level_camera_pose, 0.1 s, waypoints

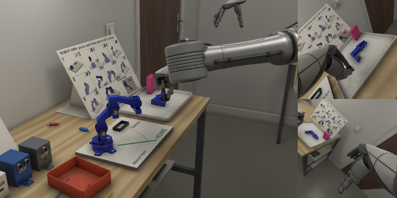R 399 244 1642, 0 100 0, -98 0 21, 104, tips 9 -10 133, 25 112 135, 6 113 135, -11 113 131. L 69 467 1240, 0 100 0, 70 0 -71, 0, tips 17 -39 133, 18 -60 135, 7 -48 69, -11 -45 61. Camera 545, 0 36 93, 100 0 0
R600561661500600500402500521104t500500500i500500500m500500500r500500500 L517617560500600500570500429000t500500500i500500500m500500500r500500500

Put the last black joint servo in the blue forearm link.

L517614560500600500570500429000t505463481i508538477m500500499r499499499
